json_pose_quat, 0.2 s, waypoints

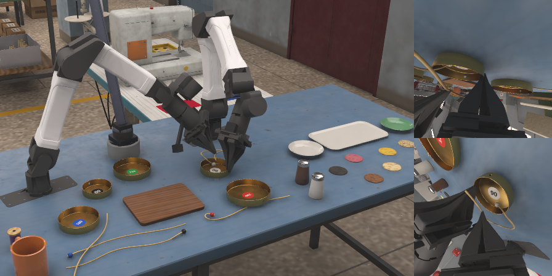R 245 159 59, 36 60 -71, -60 -43 -67, 0. L 301 175 21, 24 -59 -77, 92 40 -2, 2. Camera 1367 -749 782, -71 56 -43, 61 79 1
{"right": {"position": [0.245, 0.159, 0.059], "rotation": [0.375, -0.846, 0.377, -0.046], "gripper": 0.000}, "left": {"position": [0.301, 0.175, 0.021], "rotation": [0.280, 0.512, 0.789, -0.193], "gripper": 0.002}}

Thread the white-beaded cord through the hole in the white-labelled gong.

{"right": {"position": [0.229, 0.155, 0.095], "rotation": [0.368, -0.845, 0.386, -0.033]}, "left": {"rotation": [0.280, 0.513, 0.788, -0.193], "gripper": 0.000}}
